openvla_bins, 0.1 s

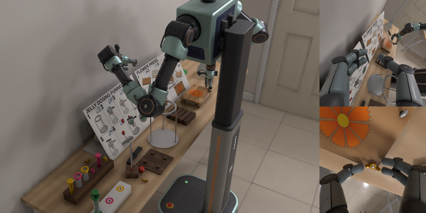R 316 -113 2291, -1 83 56, -2 -56 83, 36, tips 0 -27 129, 12 26 130, -12 26 131. L -155 -211 1820, 34 9 94, 93 -18 -32, 25, tips 0 22 145, 12 -20 146, -12 -21 146. Base. Camera 1229, 1 -83 -56

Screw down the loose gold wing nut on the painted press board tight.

128 128 128 128 93 104 72 128 128 128 128 128 128 128 128 128 128 128 128 128 128 128 52 128 128 128 128 128 128 128 128 128 128 128 128
